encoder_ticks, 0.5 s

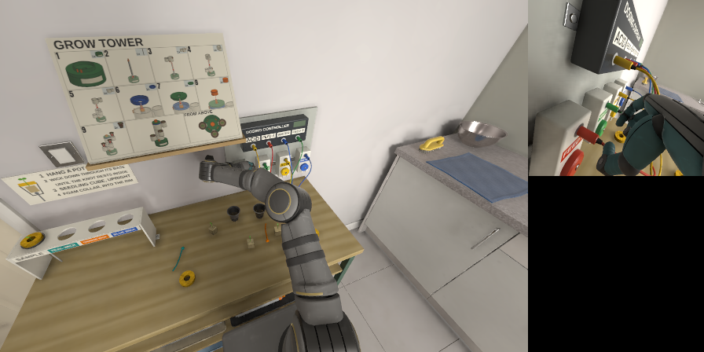R joints 14 59 53 66 76 -87 -40, 667 -16 215, 50 -21 -84, 3 -96 26, 16, tips 13 20 91, 14 59 91, 5 37 62. Torso joints 582. Base. Head -20 40. Camera 20 130 744, 72 -26 -64, -34 -94 0
2211,2721,2648,2801,2913,1060,1590,16,13,20,91,14,59,91,5,37,62,582,0,0,2048,1820,2503

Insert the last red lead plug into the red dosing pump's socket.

2230,2696,2659,2848,2923,1050,1607,22,13,14,90,13,65,91,5,37,62,582,0,0,2048,1820,2503
